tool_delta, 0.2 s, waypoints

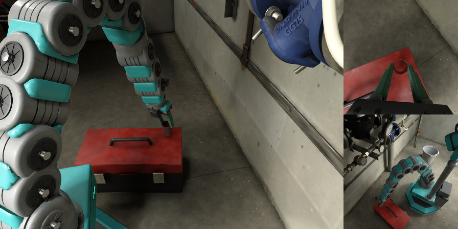R -48 676 803, 17 94 31, 88 0 -48, 36. Camera 926, -3 62 78, 100 4 0

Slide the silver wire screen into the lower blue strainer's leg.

R502500497501500500464
